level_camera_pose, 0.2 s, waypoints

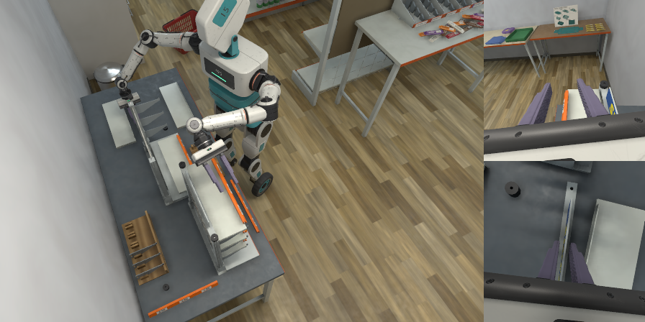R -667 1669 1381, 17 94 -30, -87 -1 -49, 21. L -63 1155 636, 49 47 -73, -83 0 -56, 54. Base. Camera 1709, -1 84 54, 100 1 0
R333917595517594470413499451021 L484789409549547427417500444054 B500500500

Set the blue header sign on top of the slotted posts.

R333917595516594470413499451000
